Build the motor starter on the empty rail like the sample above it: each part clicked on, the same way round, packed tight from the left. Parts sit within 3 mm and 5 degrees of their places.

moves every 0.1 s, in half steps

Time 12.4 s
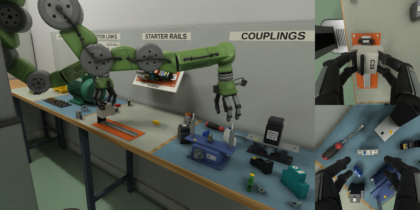C519 R576577452517598503516500401075t518455647i518545647m482545647r482455647e490517431 L432586504500600501564500577037t518527645i518473645m482473645r482526645e363550480

L499534487498492500500
L494536500498496500500
L493522504
hold
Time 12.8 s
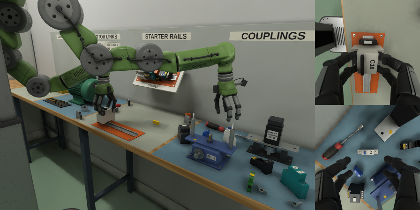C519 R576577452517598503516500401075t518455647i518545647m482545647r482455647e490517431 L431592503500600500562500579037t518527645i518473645m482473645r482526645e362555480

hold
hold
L493506502
L490514506
L493514504
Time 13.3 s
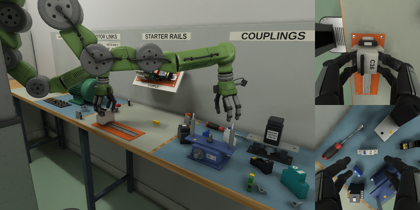C519 R576577452517598503516500401075t518455647i518545647m482545647r482455647e490517431 L430594504500600500562500579037t518527645i518473645m482473645r482526645e362556479

L496510501500500498500e496502499
L498506500e498500500
L496506499e498500500
L496510499e500502500
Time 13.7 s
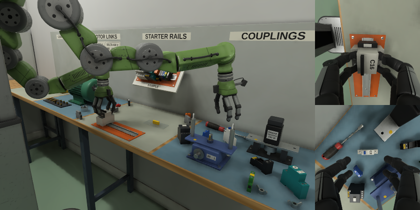C519 R576577452517598503516500401075t518455647i518545647m482545647r482455647e490517431 L430597504500600500562500579037t518527645i518473645m482473645r482526645e361557479

L498512500
L496518499
L496524499
L496530499
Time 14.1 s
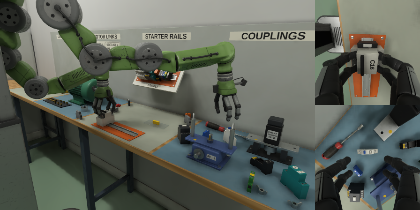C519 R576577452517598503516500401075t518455647i518545647m482545647r482455647e491517431 L430597504501600501562499579037t519526645i518473645m482473645r482526645e361557479

L496536499
hold
hold
L498524500
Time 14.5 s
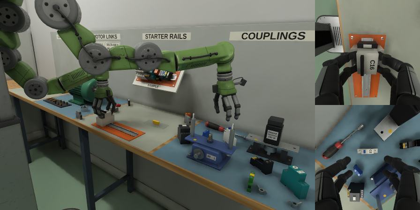C519 R575576452517598503516500401075t518455647i518545647m482545647r482455647e491517431 L430597504502600501562499579037t519526645i518473644m482473645r482526645e361557479

L498512500
L498502500
L499494498
L499494498
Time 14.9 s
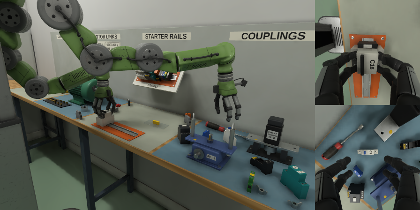C519 R576577452517599502516500401075t518455647i518545647m482545647r482455647e491517431 L430597504500600500562500579037t519526645i518473645m482473645r482526645e361557479

L499494498
hold
hold
L499492498
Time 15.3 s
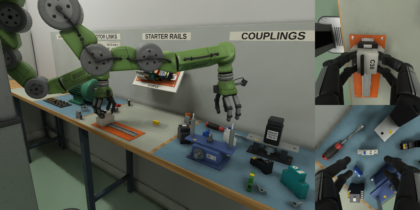C519 R576577452517598503516500401075t518455647i518545647m482545647r482455647e490517431 L430597504500600500562500579037t519526645i518473645m482473645r482526645e360557479

hold
hold
R497520497t500505500i500495500m500495500r500505500 L499494498t500478492i500532488m500532488r500468488
R499544498 L499496498t500501500i500501500m500501500r500499500
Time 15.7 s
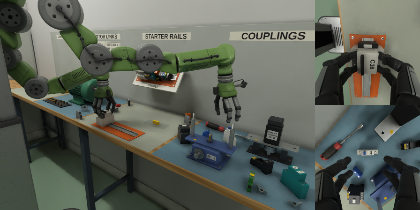C519 R576580452517599502516500401071t518457647i518544647m482544647r482456647e490517431 L430597504500600500562500579038t519527645i518473645m482473645r482527646e360557479

R500566498t500505500i500495500m500495500r500505500 Li500499500m500499500r500501500
R504576499t500501500i500499500m500499500r500501500 L498500500t500501500i500499500m500499500
R504570501t500514498i500480497m500480497r500520497 Lt500501500i500499500m500499500r500500499
R502552500t500502500i500498500m500498500r500502500 L498500500t500502500i500498500m500499500r500501500
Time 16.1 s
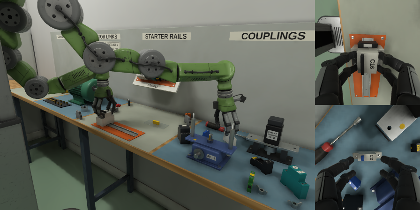C519 R577595452517599502516500401051t518466646i518533646m482533646r482467646e493522431 L430597504500600500562500579044t519530646i518470646m482470646r482529646e360557479

R500526500t500513498i500482497m500482497r500518497 Lt500508500i500492500m500492500r500509500
R498506500t500495501i500507501m500507501r500493501 Lt500508501i500491501m500490501r500510501
Li500493501m500493501r500507501
Rt500492500i500511501
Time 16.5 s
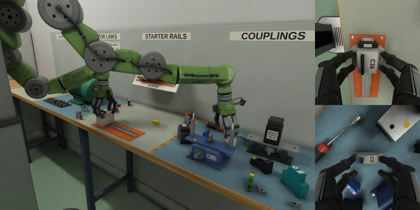C519 R578598452517599503516500401056t518464647i518535646m482535646r482465646e493523431 L430597504500600500562500579060t519538646i518462647m482462647r482538647e360557479

Rt500497500i500505500
hold
R498496500
hold
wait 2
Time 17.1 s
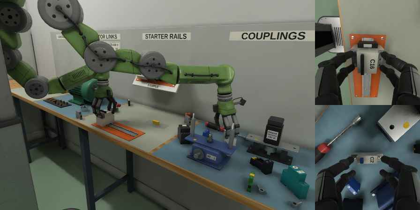C519 R578598452517598503516500401061t518462647i518538646m482537647r482463647e493523431 L430597504500600500562500579060t519538647i518461647m482461647r482538647e360557479

R498500501t500506500i500494500m500494500r500506500 L500478500
Rt500511500i500489500m500489500r500511500 L499458504
R498500501t500512500i500488500m500488500r500512500 L491452520
R498502500t500512500i500488500m500488500r500512500 L480458532
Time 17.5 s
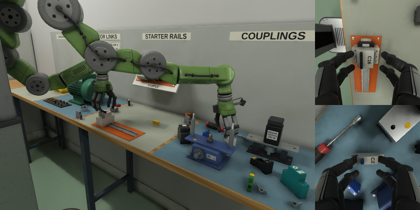C519 R578598453517598503516500401042t518472647i518530647m482527647r482473647e493523432 L429589507501600500562499579060t519538647i518461647m482461647r482538647e361553480

Rt500501500i500495500 L477470533
R496502499t500513495i500480494m500483494r500517494 L480484530
Rt500527488i500461482m500467483r500533483 L476490539
R496500501t500537481i500450471m500459473r500541473 L466494555
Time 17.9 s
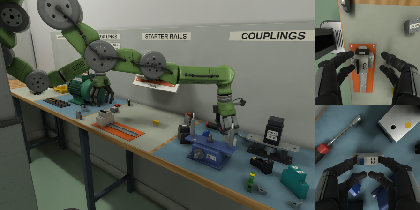C519 R578599453517598503516500401039t518474646i518528646m482505639r482495639e494523432 L424585516501600500562500579060t519538647i518461647m482461647r482538647e361549481

R489480503500506500500i500451472m500472481r500528481 L455504571500500502500
R479456509501512502500t500539481i500448470m500474484r500526484 L452514579
R462436519505526503500t500538481 L458516568
R444432527507540504500 L468516548
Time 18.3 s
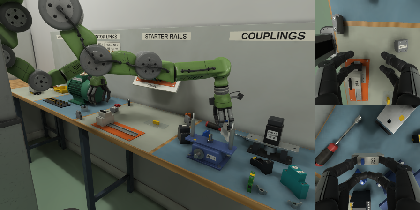C519 R572589456516599503501503400038t518474646i518528646m482505639r482495639e489524432 L416588531500600499562501579060t519538647i518461647m482461647r482538647e360549484

R434434533509550504500 L480510524
R432440534509556506500
R431446536508560508500
R432450534510564509500
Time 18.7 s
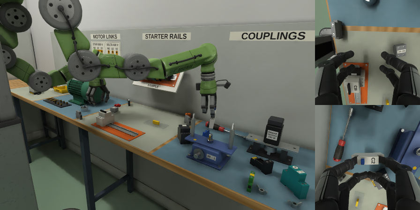C519 R558577463514599503460509409038t518474646i518528646m482505639r482495639e479526434 L414589533500600500562501579060t519538647i518461647m482461647r482538647e359550484

R432458534510566509500
R430466534508566510500
R426474531508566510500
R425482529508568510500
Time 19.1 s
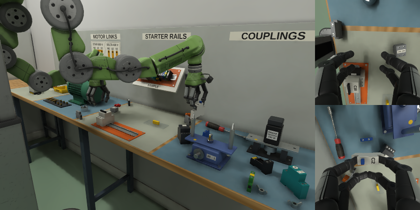C519 R543571470509599504421510440038t518474646i518528646m482505639r482495639e471528435 L414589533500600500562500579060t519538647i518461647m482461647r482538647e360550484

R425492527508568510500
R425500527506568510500
R426506523506570510500
R426510523505570512500
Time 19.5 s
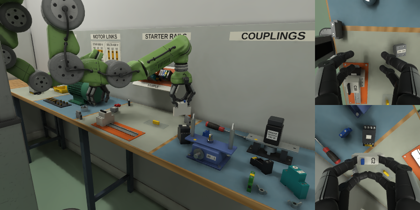C519 R527572476506600506401506488038t518474646i518528646m482505639r482495639e462532434 L414589533500600500562500579060t519538647i518461647m482461647r482538647e360550484

R428512523503570511500
R429512521503570511500
R429512521503570511500e465516493
R429512521501570511500e463506491
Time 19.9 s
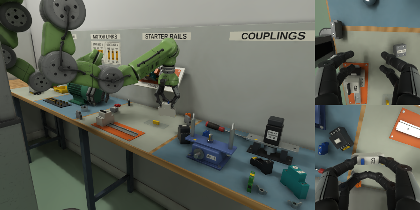C519 R512575481501600507408498540038t518474646i518528646m482505639r482495639e454537433 L414589533500600500562501579060t519538647i518461647m482461647r482538647e360550484

R427512521501570511500e465504491 L498498500
R427512519501570513500
R429512519501570513500
R429512521499568512500
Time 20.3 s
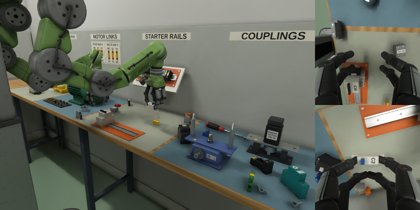C519 R496578485497600508442492581038t518474646i518528646m482505639r482495639e446541431 L414589533500600500562500579060t519538647i518461647m482461647r482538647e360550484

R427514521499568512500
R425514520499568512500
R423514520497566512500
R421514517497564512500
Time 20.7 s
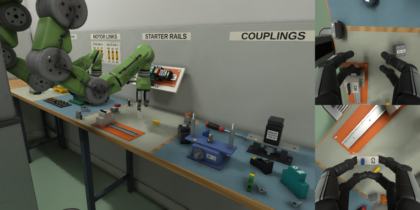C519 R479581490493599509489491599038t518474646i518528646m482505639r482495639e440547429 L414589533500600500562500579060t519538647i518461647m482461647r482538647e360550484

R420514515497564512500
R418516515495562511500
R423516512495554511500
R431516505498546510500
